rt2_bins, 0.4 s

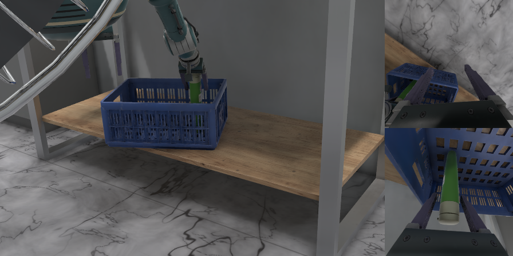R 475 -348 179, 55 -18 -82, 32 95 1, 60. L 237 -46 323, 0 0 -100, 0 100 0, 80. Camera -1145 -139 682, 92 -11 -38, -14 -99 -6

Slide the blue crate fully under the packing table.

0 120 131 132 128 128 128 46 128 128 128 128 128 128 0
